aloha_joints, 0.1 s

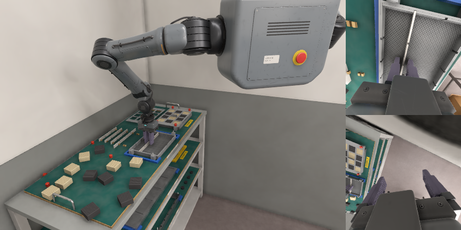R joints 121 22 -123 84 -73 30 149, 560 -173 399, 0 0 -100, 0 -100 0, 94. L joints 73 68 -121 103 -45 -16 86, 328 409 31, 0 1 -100, -57 -82 -1, 20. Torso joints 536. Base. Camera -725 455 656, 90 -15 -41, -18 -98 -3
[1.272, 1.182, -2.119, 1.803, -0.777, -0.287, 1.505, 0.22, 2.112, 0.382, -2.142, 1.472, -1.274, 0.530, 2.595, 1.00, 0.536, 0.000, 0.000, 0.000]

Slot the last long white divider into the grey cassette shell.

[1.273, 1.182, -2.118, 1.804, -0.779, -0.287, 1.507, 0.22, 2.112, 0.382, -2.141, 1.472, -1.274, 0.530, 2.595, 1.00, 0.536, 0.000, 0.000, 0.001]
